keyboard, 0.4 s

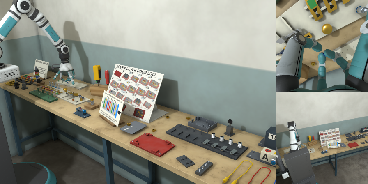R -571 656 2059, 0 100 1, 62 0 78, 10, tips 0 -13 133, 112 -37 129, 8 11 133, -8 11 133, -113 -36 129. Base. Camera 750, -2 35 94, 100 5 0

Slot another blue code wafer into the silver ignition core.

> d36 s87 e1 x1
